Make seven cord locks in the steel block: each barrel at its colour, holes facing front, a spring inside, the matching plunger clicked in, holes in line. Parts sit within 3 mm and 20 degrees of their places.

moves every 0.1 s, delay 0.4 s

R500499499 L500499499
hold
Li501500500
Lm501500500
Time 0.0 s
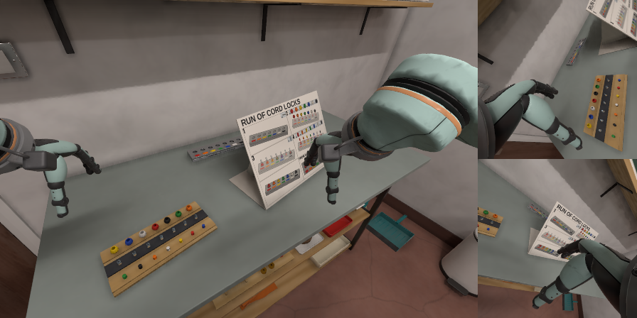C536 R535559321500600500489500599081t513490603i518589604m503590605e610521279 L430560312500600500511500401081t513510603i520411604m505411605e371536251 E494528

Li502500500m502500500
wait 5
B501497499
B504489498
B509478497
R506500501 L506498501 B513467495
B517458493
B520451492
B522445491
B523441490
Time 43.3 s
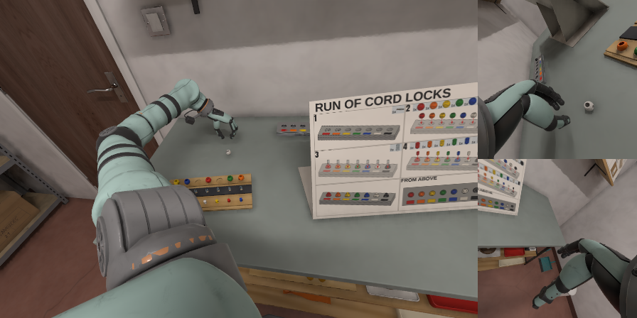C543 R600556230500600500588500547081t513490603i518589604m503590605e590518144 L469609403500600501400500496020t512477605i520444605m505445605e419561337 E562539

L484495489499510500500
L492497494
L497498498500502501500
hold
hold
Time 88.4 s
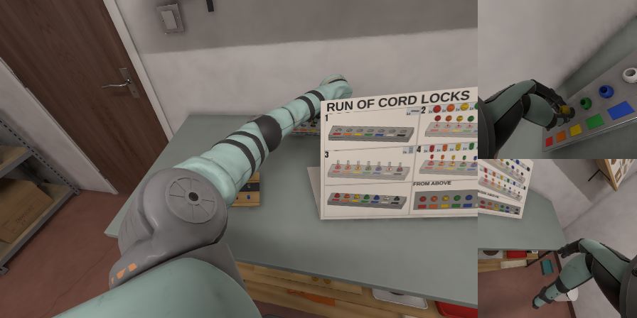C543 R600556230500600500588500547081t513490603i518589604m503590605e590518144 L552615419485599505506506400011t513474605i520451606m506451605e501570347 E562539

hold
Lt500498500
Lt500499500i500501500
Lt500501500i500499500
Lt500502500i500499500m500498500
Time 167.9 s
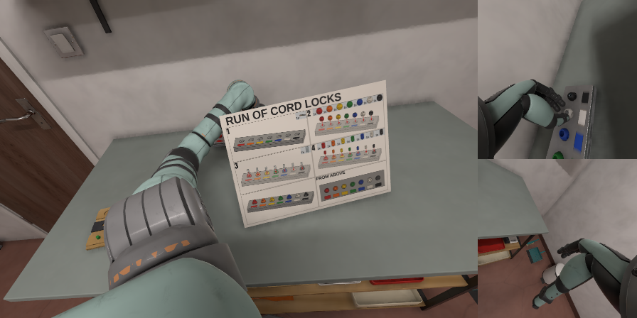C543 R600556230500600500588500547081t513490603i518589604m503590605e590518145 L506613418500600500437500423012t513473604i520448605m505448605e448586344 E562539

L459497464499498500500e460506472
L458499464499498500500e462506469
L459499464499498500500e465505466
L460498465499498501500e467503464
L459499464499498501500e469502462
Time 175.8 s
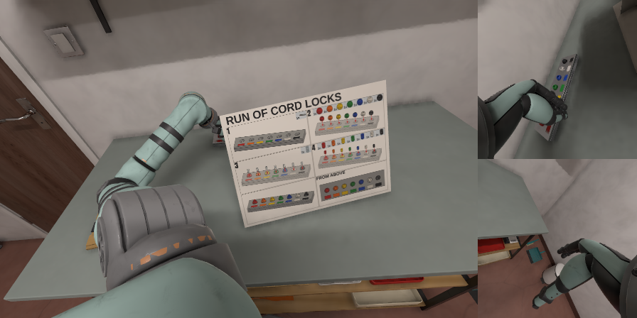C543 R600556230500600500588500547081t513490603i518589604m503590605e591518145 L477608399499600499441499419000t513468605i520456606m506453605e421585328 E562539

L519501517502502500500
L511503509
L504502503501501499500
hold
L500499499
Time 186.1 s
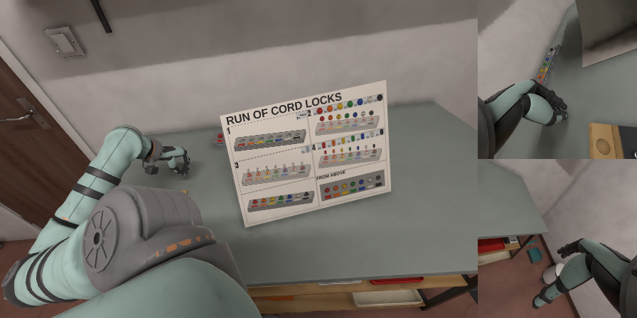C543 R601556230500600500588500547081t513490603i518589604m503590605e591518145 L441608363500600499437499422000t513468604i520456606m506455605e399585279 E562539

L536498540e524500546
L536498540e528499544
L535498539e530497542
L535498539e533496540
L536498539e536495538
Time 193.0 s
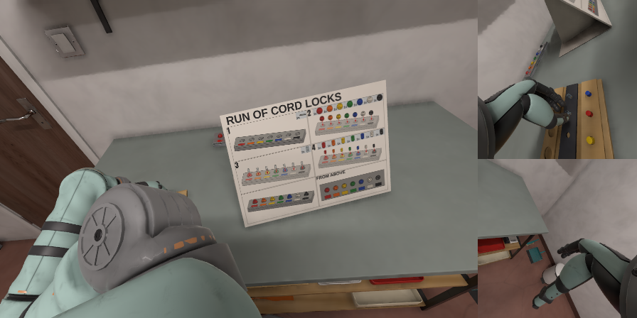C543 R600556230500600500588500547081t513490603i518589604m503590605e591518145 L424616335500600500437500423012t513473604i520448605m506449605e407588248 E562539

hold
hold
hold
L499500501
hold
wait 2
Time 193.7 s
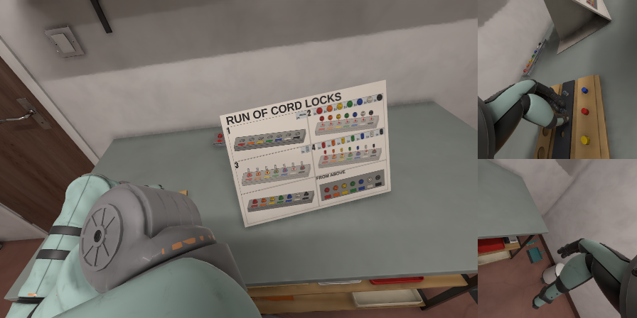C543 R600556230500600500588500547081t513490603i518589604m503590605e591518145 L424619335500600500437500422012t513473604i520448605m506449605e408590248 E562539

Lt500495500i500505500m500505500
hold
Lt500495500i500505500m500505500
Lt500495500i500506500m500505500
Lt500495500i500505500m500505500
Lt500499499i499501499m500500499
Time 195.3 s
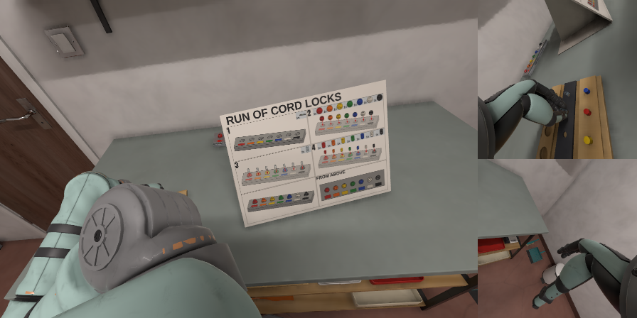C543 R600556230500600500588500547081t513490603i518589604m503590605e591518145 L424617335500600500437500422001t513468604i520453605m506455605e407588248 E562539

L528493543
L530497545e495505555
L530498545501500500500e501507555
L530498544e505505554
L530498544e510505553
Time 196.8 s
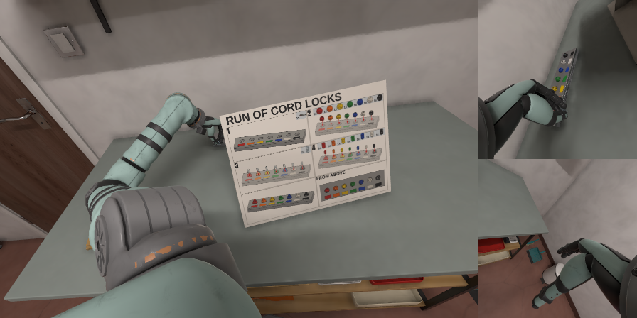C543 R600556230500600500588500547081t513490603i518589604m503590605e591519145 L465608398500600499437499422001t513468604i520454605m506455605e412584319 E562539

L511502515
L506503507
hold
hold
hold
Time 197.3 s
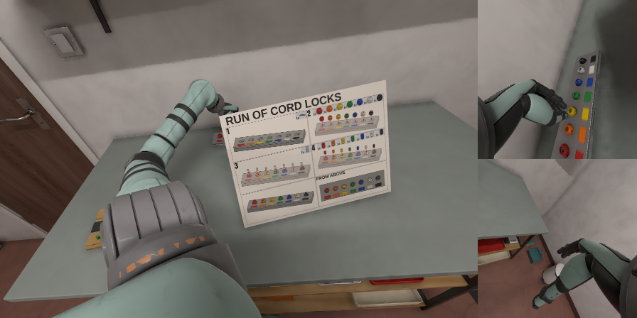C543 R600556230500600500588500547081t513490603i518589604m503590605e590518144 L478609417499600500437499422001t513468604i520454605m506455605e429581337 E562539

hold
hold
L500498498
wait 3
L499501498
L499504498
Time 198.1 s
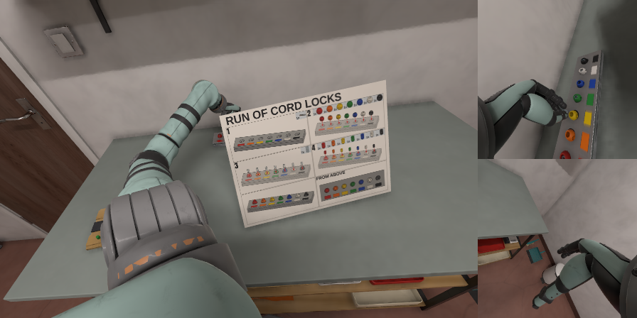C543 R600556230500600500588500547081t513490603i518589604m503590605e591518145 L479609418500600500437500422001t513468604i520454605m506455605e430581338 E562539

L499506498
L500507499
L500506499
L499505499
L499502498
L500499498
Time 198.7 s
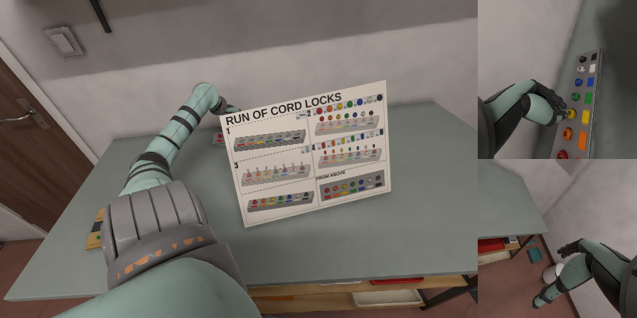C543 R600556230500600500588500547081t513490603i518589604m503590605e591518145 L478612418500600500437500422001t513468604i520454605m506455605e430582337 E562539

hold
hold
hold
Lm500499500
Lt500502501i500498500m500497500
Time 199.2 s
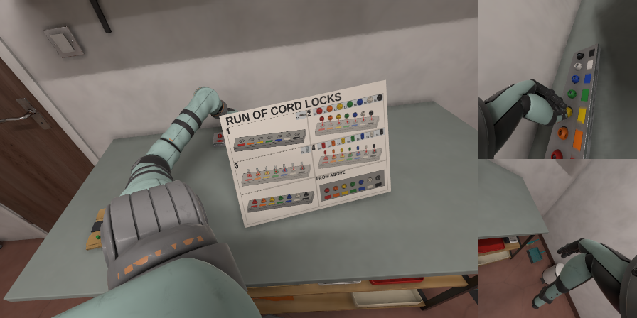C543 R600556230500600500588500547081t513490603i518589604m503590605e591518145 L478615418500600500437500422001t513468604i520454605m506455605e431584337 E562539

Lt500505501i500496500m500494500
Lt500505500i500495500m500494500
hold
Lt500502500
hold
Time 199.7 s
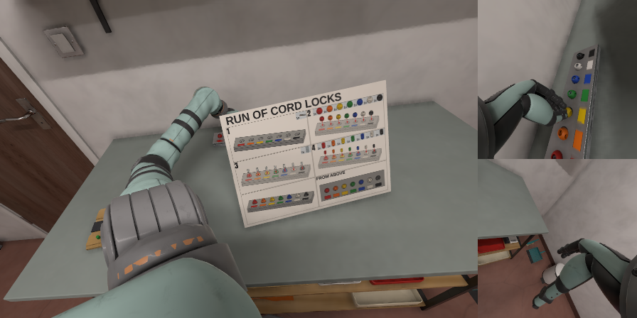C543 R600556230500600500588500547081t513490603i518589604m503590605e591518145 L478615418500600500437500422003t513469604i520453605m506453605e431584337 E562539

hold
L500494499
L499488499
L496485492500501500500
L490484481
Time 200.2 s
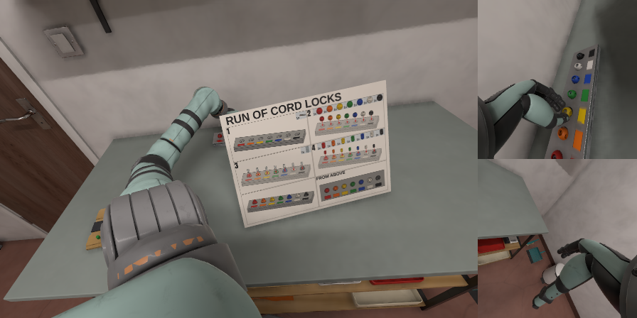C543 R600556230500600500588500547081t513490603i518589604m503590605e591518145 L478615418500600500437500422012t513473605i520448605m506448605e431584337 E562539

L483487470500502499500
L477492461
L474496456499502500500e469507467
L473498454499503500500e471507464
L474499454499503500500e472505461
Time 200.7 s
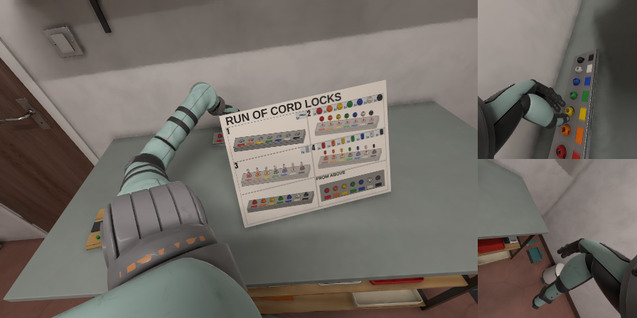C543 R600556230500600500588500547081t513490603i518589604m503590605e590518144 L476609413500600501436500423013t513473605i520448605m506448605e423582332 E562539

L474499454499503500500e475504459
L474499454499503500500e477502457
L473499453499503500500e479499455
L473499453498502500500e482499453
L473499454498502500500e485498451
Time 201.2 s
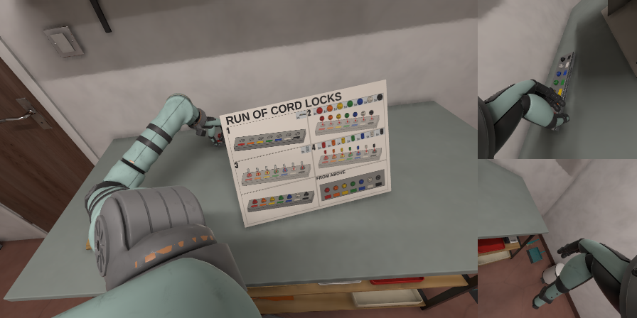C543 R600556230500600500588500547081t513490603i518589604m503590605e591518145 L464607392500600501433501426013t513473605i520448605m506448605e410585316 E562539

L473499454499503500500e489497449
L474499453499503500500e493496447
L473500454499503500500e497495447
L473501454499503500500e502495447
L476504459
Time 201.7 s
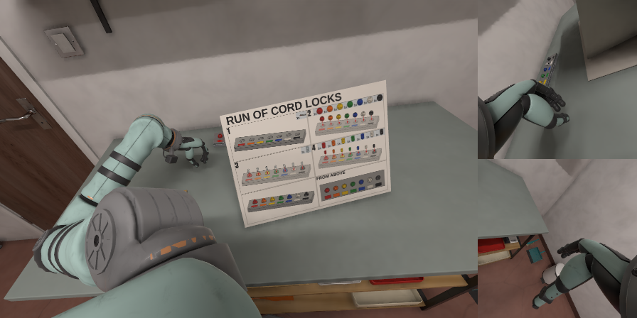C543 R601556230500600500588500547081t513490603i518589604m503590605e591518145 L450608367500600501430501429013t513473605i520448605m506448605e400586290 E562539

L481510467499502500500
L487515478499503500500
L494515490
L498511497499501500500
hold
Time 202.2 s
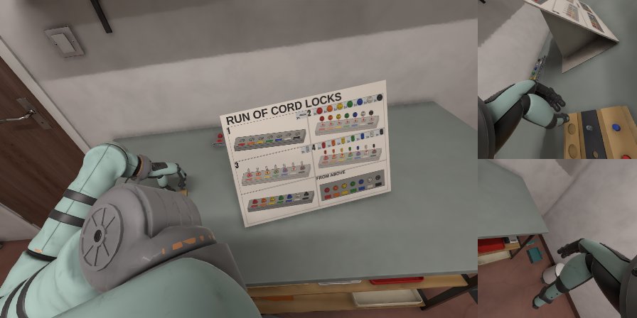C543 R601556230500600500588500547081t513490603i518589604m503590605e591518145 L436609343500600501427501432013t513473605i520448605m506448605e400584261 E562539

L499500500
hold
hold
hold
hold
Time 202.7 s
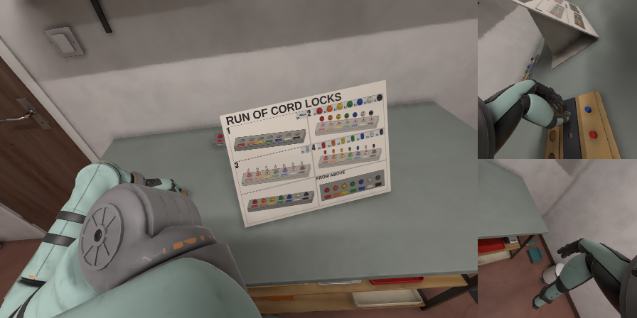C543 R601556230500600500588500547081t513490603i518589604m503590605e591518145 L433615336500600500424500434013t513473605i520448605m506448605e404587253 E562539

L500499501
hold
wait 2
L499503500
L499507500
L500508500
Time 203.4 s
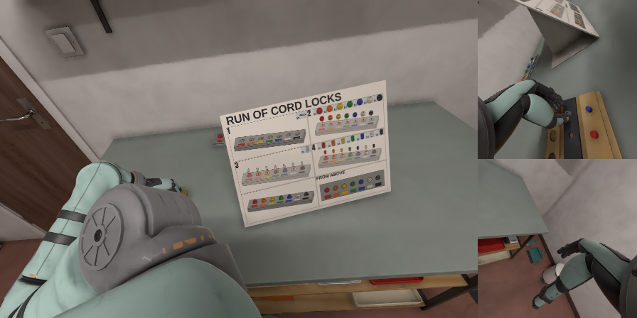C543 R601556230500600500588500547081t513490603i518589604m503590605e591518145 L433615337500600500424500434013t513473605i520448605m506448605e404587254 E562539

L500507500e506509499
L499504499
hold
hold
hold
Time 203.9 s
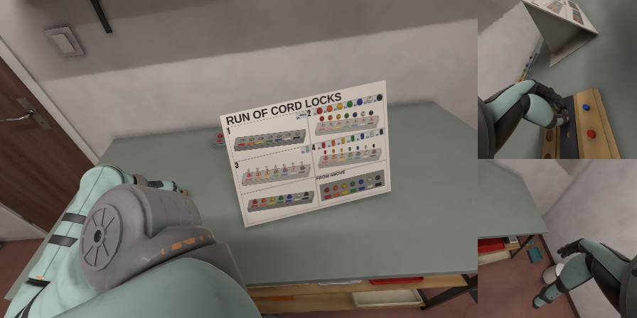C543 R600556230500600500588500547081t513490603i518589604m503590605e591518145 L433619337500600500424500434013t513473605i520448605m506448605e406590254 E562539

L500499500t500494500i500505500m500505500
hold
Lt500494500i500506500m500505500
Lt500494500i500506500m500506500
Lt500495500i500506500m500505500
Lt500499499i499501499m500500499
L499498500i499500499
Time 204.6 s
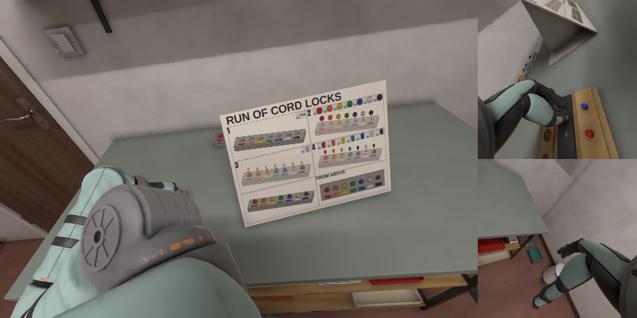C543 R600556230500600500588500547081t513490603i518589604m503590605e591518145 L433619337500600500424500434004t513469605i520452606m506452605e406590253 E562539

L499497500i499499499
L499493500i500499499
L500487499i500497499
L502481505i501497500
L506475514
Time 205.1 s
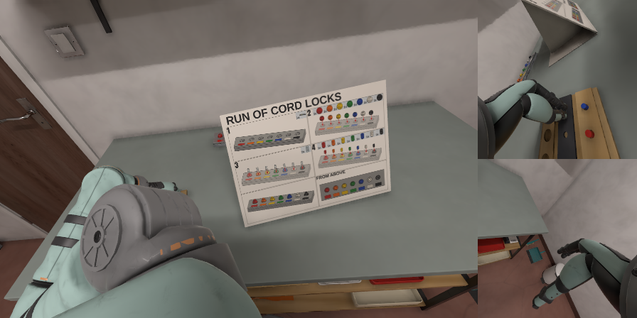C543 R600556230500600500588500547081t513490603i518589604m503590605e591518145 L433619337500600500424500434000t512468605i520456606m506455605e406590254 E562539

L512478526i500499500e485490535
L518486539e489498549
L522493547e495503556
L523497550
L523498550
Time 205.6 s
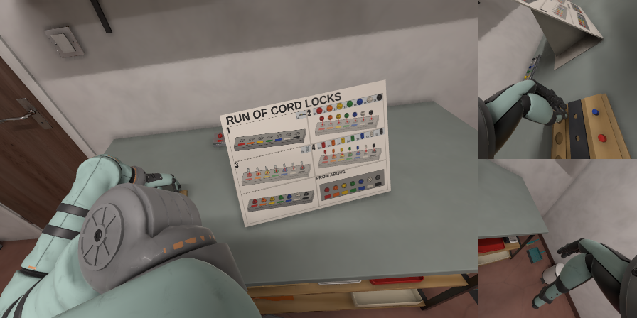C543 R600556230500600500588500547081t513490603i518589604m503590605e591518145 L435610342500600500424499434001t512468604i520455606m506453605e399584263 E562539

L523499549
L523499548e516503552
L523498549e520503550
L523498549e522500548
L523498549e525498546
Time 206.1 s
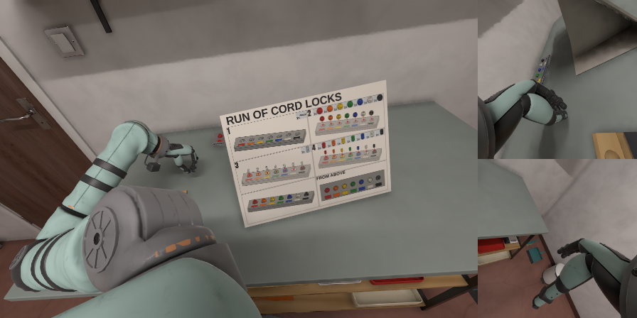C543 R601556230500600500588500547081t513490603i518589604m503590605e591518145 L445608365500600499424499435001t512468604i520454606m506453605e398584288 E562539

L523498549e529497544
L523498548
L521498544
L518498539
L514500530
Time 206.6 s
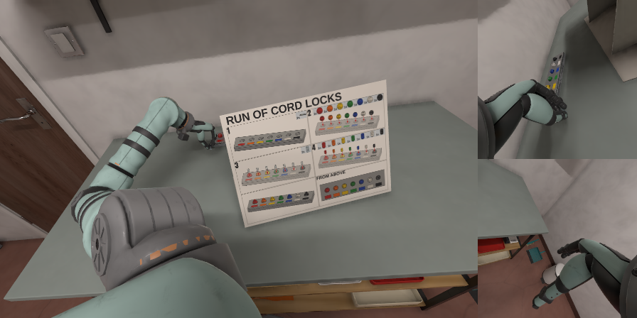C543 R600556230500600500588500547081t513490603i518589604m503590605e591518145 L459608395500600499424499435001t512468604i520454606m506453605e412582321 E562539

L509503518
L504503508
hold
hold
hold
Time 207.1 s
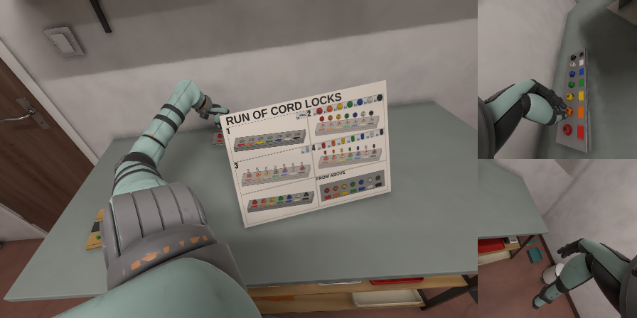C543 R600556230500600500588500547081t513490603i518589604m503590605e591518145 L468608415500600499424499435001t512468604i520454606m506453605e425579335 E562539

hold
hold
hold
hold
L500498498
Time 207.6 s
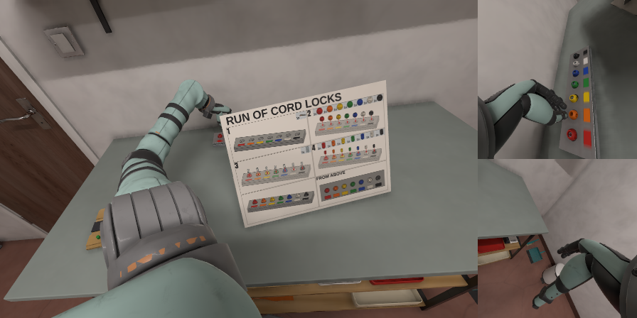C543 R600556230500600500588500547081t513490603i518589604m503590605e591518145 L470609418500600500424500434001t512468604i520454606m506453605e427579337 E562539

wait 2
L499502499
L499505498
L500506498
L500506499
L499506499
L499505499
hold
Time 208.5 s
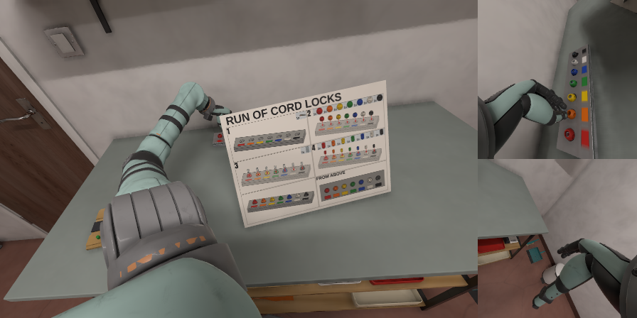C543 R600556230500600500588500547081t513490603i518589604m503590605e591518145 L470612417500600500425500434001t512468604i520454606m506453605e427580336 E562539

hold
hold
hold
hold
Lt500499500
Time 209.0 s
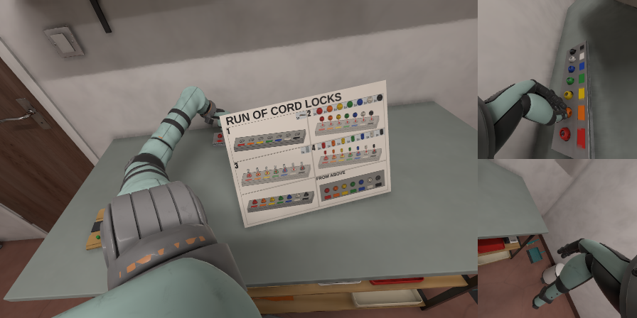C543 R600556230500600500588500547081t513490603i518589604m503590605e591518145 L470615418500600500424500434001t512468604i520454606m506453605e428582336 E562539

Lt500501500i500499500m500499500
Lt500502500i500498500m500498500
Lt500503500i500497500m500497500
Lt500503500i500497500m500497500
Lt500504500i500495500m500497500
hold
Li500498500
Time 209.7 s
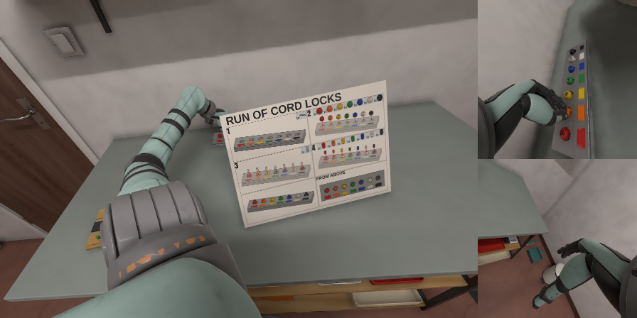C543 R600556230500600500588500547081t513490603i518589604m503590605e591518145 L470615418500600500424500434004t512469604i520453605m506452605e428582336 E562539

hold
hold
L500493498
L500487498
L500485499
L500486499
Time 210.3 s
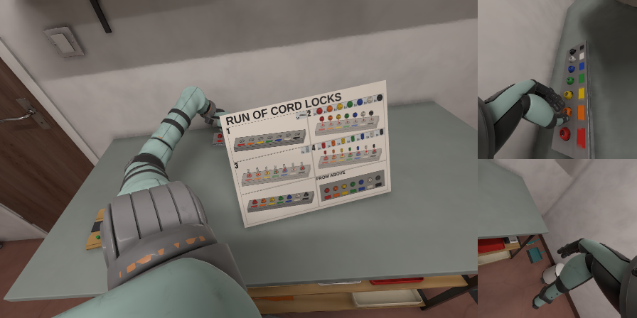C543 R600556230500600500588500547081t513490603i518589604m503590605e591518145 L470615418500600500424500434012t512473604i520448605m506449605e428582336 E562539

L500491499
hold
hold
L495497499t500503500i500497500m500497500
L489496499t500504500i500496500m500496500
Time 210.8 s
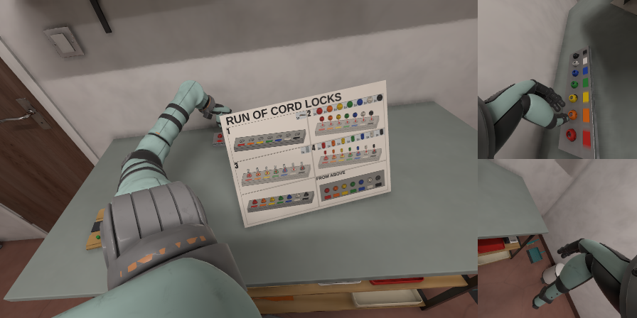C543 R600556230500600500588500547081t513490603i518589604m503590605e591518145 L470609418500600500424500434012t512473604i520448605m506448605e427579337 E562539

L482497499500499499500
L479499499500498499500
L485504499500497500500
L493507499
L498504499
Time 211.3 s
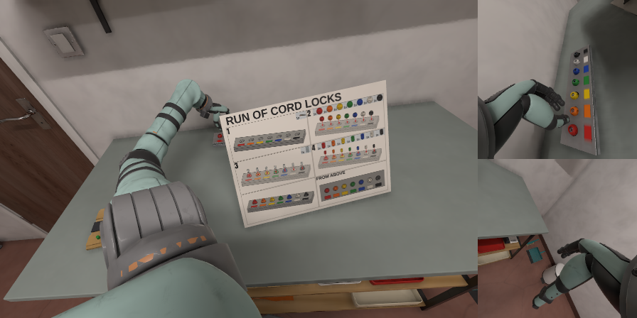C543 R600556230500600500588500547081t513490603i518589604m503590605e591518145 L465609418501600500425500434019t512476604i520445605m506445605e425578336 E562539

hold
hold
L499498499500499500500
hold
hold
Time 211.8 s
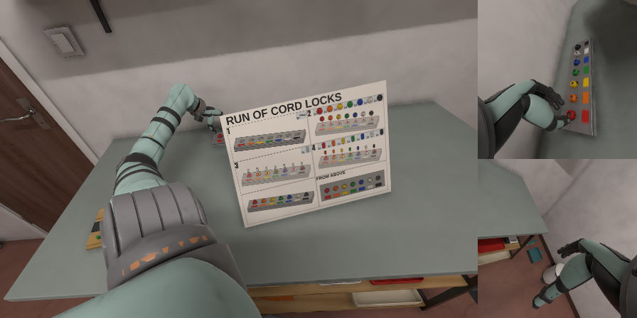C543 R600556230500600500588500547081t513490603i518589604m503590605e591518145 L461611418501600500427500432020t512477604i520444605m506445605e424580334 E562539

L500502498
L500506498501500500500
L500508499
L500509499
L500508499
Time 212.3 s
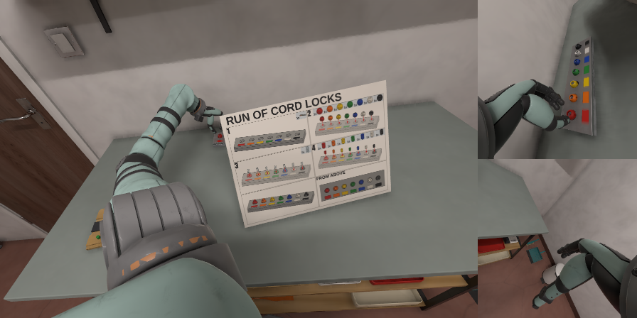C543 R600556230500600500588500547081t513490603i518589604m503590605e591518145 L461612418501600500427500431020t512477604i520444605m506445605e424580335 E562539

L500506499500500501500
hold
Lt501500500
hold
hold
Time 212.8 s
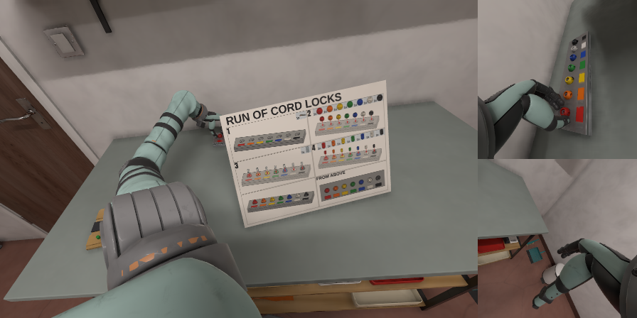C543 R600556230500600500588500547081t513490603i518589604m503590605e591518145 L461617418500600500427500432020t512477604i520444605m506445605e425582334 E562539

Lt500497500i500503500m500503500
Lt500495500i500505500m500505500
Li500505500
Lt500496500i500506500m500505500
Lt500501500i500506500m500503500
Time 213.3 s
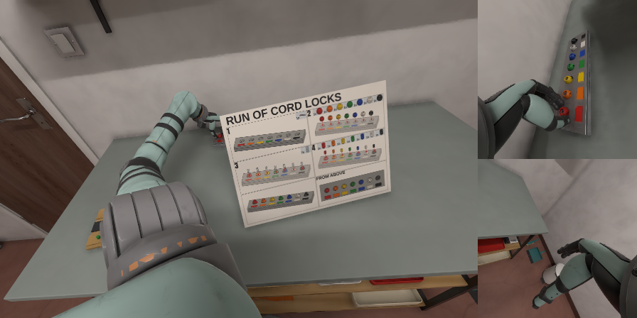C543 R600556230500600500588500547081t513490603i518589604m503590605e591518145 L461617418500600500427500431019t513477604i520445605m506445605e426582334 E562539

Lt500499500i500501500m499500500
Li500500499
hold
L499500499500499500500
L499499499501492500500
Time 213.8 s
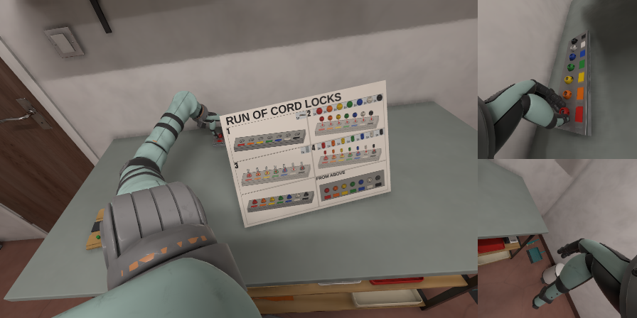C543 R600556230500600500588500547081t513490603i518589604m503590605e591518145 L461617418500600500427500431012t512475605i520450606m506450605e426582334 E562539

L500499499501486500500e496506494
L500499499500483500500
L500499499500484500500
L500499499500491499500t502499500
hold
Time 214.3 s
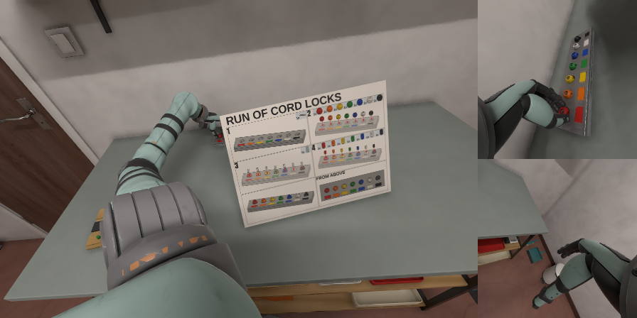C543 R600556230500600500588500547081t513490603i518589604m503590605e591518145 L461617418500600501435500424012t512474605i520449605m505449605e424583332 E562539

hold
Lt501499500
Lt500499500
Lt500501500i500499500m500499500
L499500498t500502500i500498500m500498500
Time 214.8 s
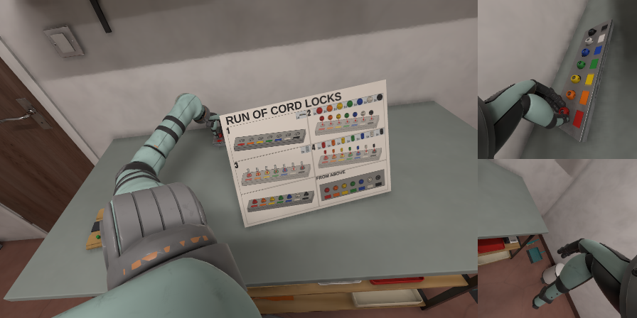C543 R600556230500600500588500547081t513490603i518589604m503590605e591518145 L461617418500600500447500415012t512474605i520449605m505449605e423584331 E562539

Lt500503500i500497500m500497500
Lt500504500i500497500m500497500
Lt500506500i500497500m500497500
Lt500507500
Lm500498500
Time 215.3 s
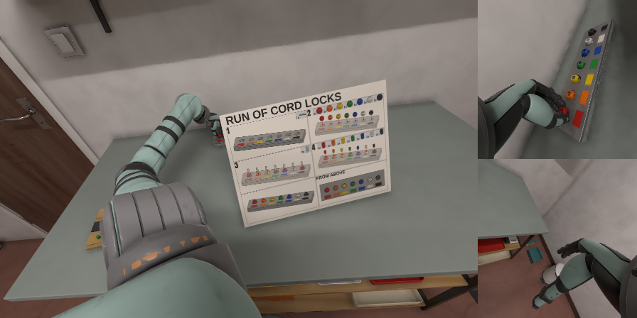C543 R600556230500600500588500547081t513490603i518589604m503590605e591518145 L461617418500600500447500415013t512473605i520448605m505448605e423584331 E562539

Lt500505501
Li500499500e503504500
L500499499e514517499
Le527530499
L500499499e536532500
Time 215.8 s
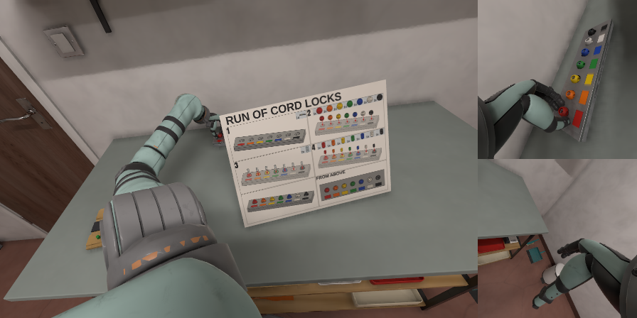C543 R600556230500600500588500547081t513490603i518589604m503590605e591518145 L461617418500600500447500415022t512479604i520445605m505444605e423584331 E562539

L500499499501500501500e541528502
L500499499t501500500e544524503
L499498499e544517505
L499493498t500499500e530507506
L499486497t500498500
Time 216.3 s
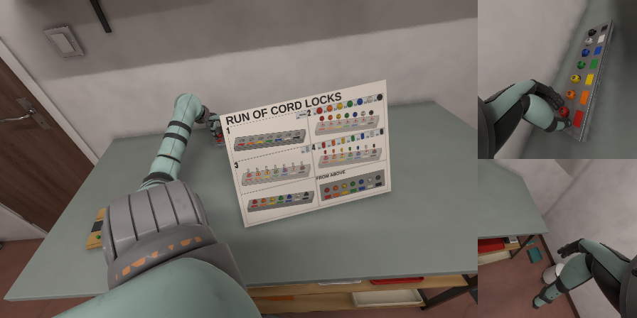C543 R600556230500600500588500547081t513490603i518589604m503590605e591518145 L461617418501600500447501415025t512481605i520444605m505444605e433594331 E562539

L493480490500498501500t500497500
L486477480500496500500
L478483468499495500500
L471491459499494500500e484516476
L468496456500493500500t500499500e483518470
